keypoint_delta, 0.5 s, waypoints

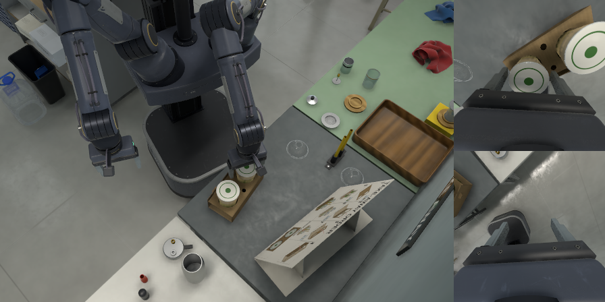R -294 1011 519, 0 100 0, -97 0 -26, 90. L 70 1150 585, 1 100 0, -94 1 -34, 90. Base. Camera 1911, 1 87 49, 100 -1 0

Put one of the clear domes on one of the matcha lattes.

R500500500 L507444505501501499501501500 B500500500
